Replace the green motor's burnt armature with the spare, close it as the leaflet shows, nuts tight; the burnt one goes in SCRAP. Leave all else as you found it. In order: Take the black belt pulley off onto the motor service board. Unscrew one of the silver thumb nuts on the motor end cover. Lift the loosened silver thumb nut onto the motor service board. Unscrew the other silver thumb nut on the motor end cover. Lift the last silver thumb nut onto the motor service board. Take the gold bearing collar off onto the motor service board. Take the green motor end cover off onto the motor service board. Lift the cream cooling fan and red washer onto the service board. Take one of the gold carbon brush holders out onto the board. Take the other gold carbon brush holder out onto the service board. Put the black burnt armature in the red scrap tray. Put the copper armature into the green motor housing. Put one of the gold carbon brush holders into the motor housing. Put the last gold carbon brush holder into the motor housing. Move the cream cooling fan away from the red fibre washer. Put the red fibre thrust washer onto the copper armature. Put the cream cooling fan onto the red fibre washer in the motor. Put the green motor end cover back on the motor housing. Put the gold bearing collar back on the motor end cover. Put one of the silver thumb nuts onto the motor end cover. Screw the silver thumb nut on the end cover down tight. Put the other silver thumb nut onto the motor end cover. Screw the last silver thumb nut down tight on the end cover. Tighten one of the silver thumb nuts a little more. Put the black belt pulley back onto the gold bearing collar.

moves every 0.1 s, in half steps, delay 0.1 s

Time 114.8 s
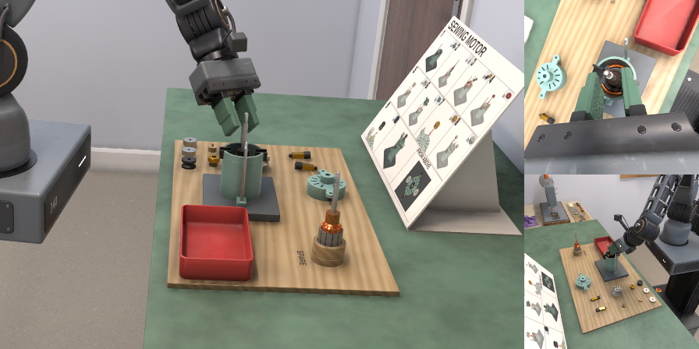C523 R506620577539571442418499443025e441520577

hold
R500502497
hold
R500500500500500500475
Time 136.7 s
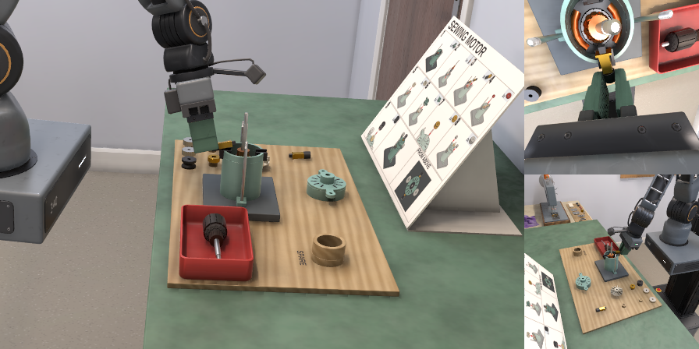C523 R492627575526595481508478403012e430513565

R500504503531500504500
R502502503528500504500
R506500501520500507500
R504500499511500517500
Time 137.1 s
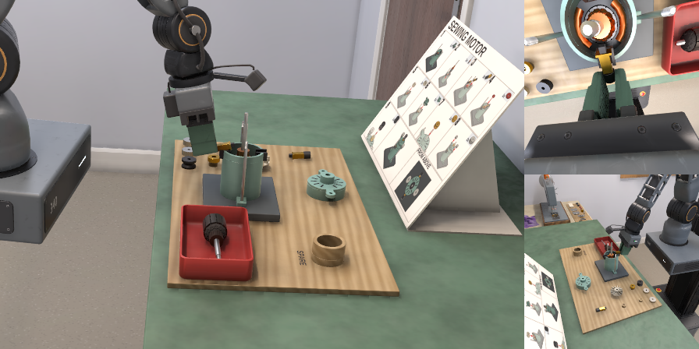C523 R492628576523597497508495400012e429513563

R502500499502500526500
R500498500498500530500
R498500501498500527500
R500502500498500517500
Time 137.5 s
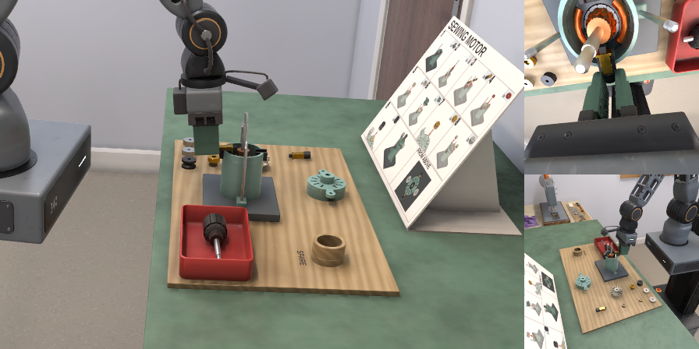C523 R492627576507600501508500400012e433514563

R500504500
hold
hold
hold
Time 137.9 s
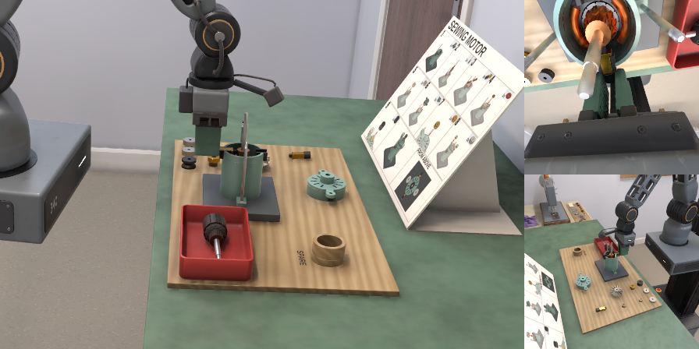C523 R492628576500600500508500400012e436515563

R500500500500500500513
hold
hold
hold
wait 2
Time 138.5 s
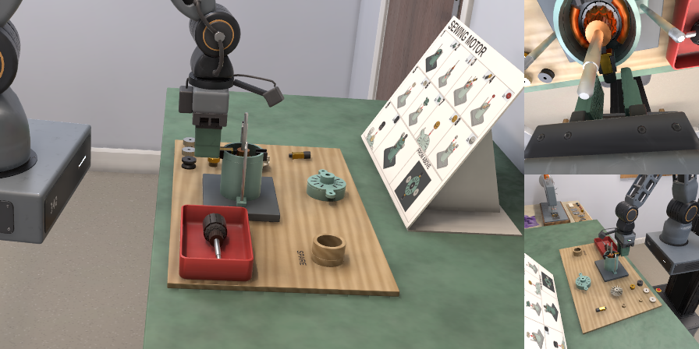C523 R492628576500600500508500400025e436515563

R500490500
R500470500
R502442503502500499500
R509416508
R520406523500500497500
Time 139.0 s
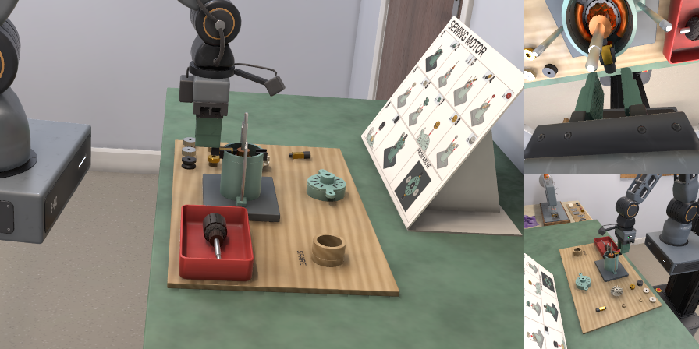C523 R493621576500600500508500400025e432514562

R536412540
R552434561500500497500
R566466576500500497500
R571496582500500497500
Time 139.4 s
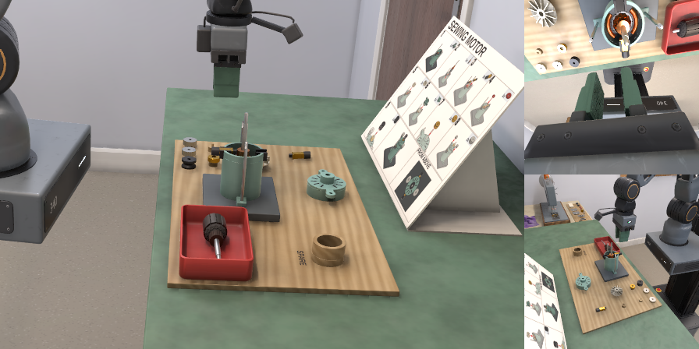C523 R500603584502600501508501400025e427513562

R572518584500500497500
R571534582500500497500
R569546580502500496500
R567554577502500496500
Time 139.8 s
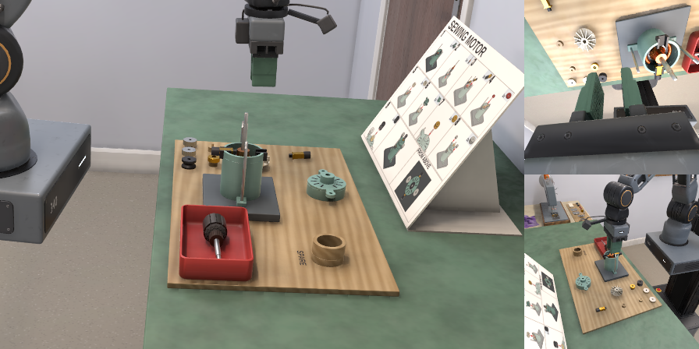C523 R514605602504600500508500400025e442519571

R563560572
R561566569501500494500
R558572569
R554576564
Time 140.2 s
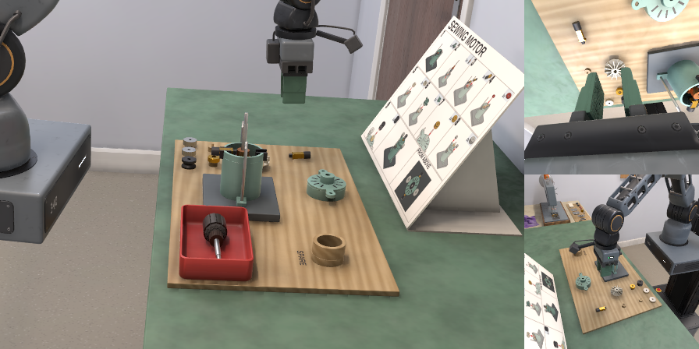C523 R528618618506600501508500400025e457531582

R551582559502500496500
R540578545
R524562527
R513540513500498497500
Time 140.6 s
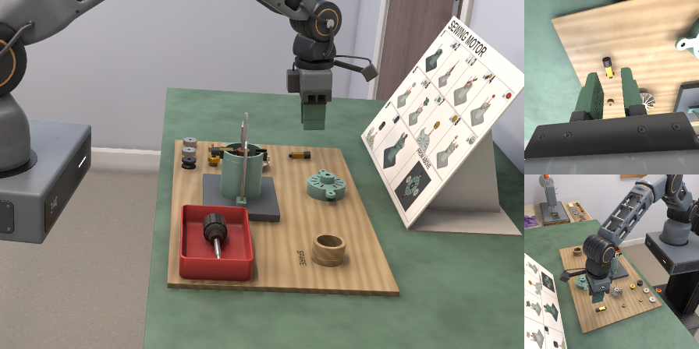C523 R538634630508600501508500400025e468548590

R505518504
hold
hold
hold
R500510500
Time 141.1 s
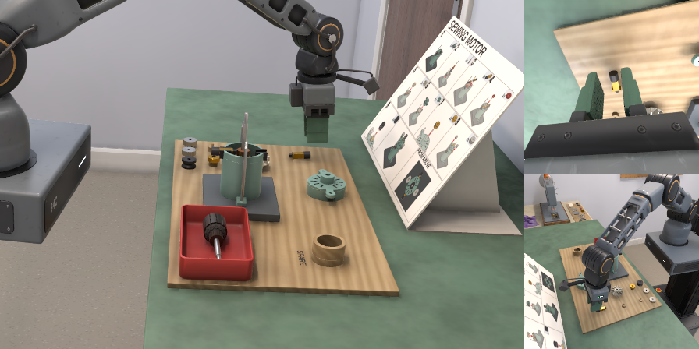C523 R540639632509600501508500400025e470552592

R500522500500502500500
R502534499
R502536499
R499530498
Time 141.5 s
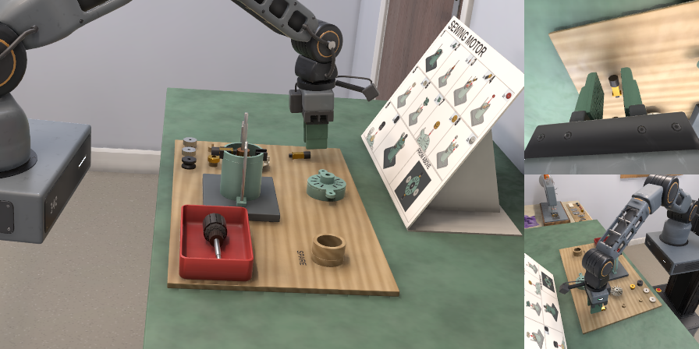C523 R540643632509600501508500400025e471554592

R500518500
hold
R500502500
R499500498500500500475
